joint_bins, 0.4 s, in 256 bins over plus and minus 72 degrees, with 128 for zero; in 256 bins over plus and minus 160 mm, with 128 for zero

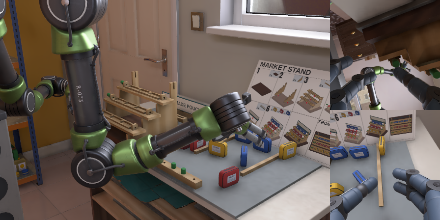R joints 54 -4 122 65 -100 54, 467 -457 1003, 78 -17 -61, -24 -97 -3, 22, tips 0 -20 145, 12 20 146, -12 20 146. L joints 37 16 75 89 -105 150, 475 285 956, -22 -91 -34, 85 -35 39, 42, tips 0 21 146, 12 -56 147, -12 -20 147. Torso joints 646. Base. Camera -421 -873 1419, 73 60 -33, 63 -78 -3

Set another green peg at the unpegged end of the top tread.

118 115 140 100 119 54 30 128 125 130 128 129 130 128 129 130 128 128 128 128 128 128 68 128 128 128 128 138 128 128 128 128 128 128 128 128
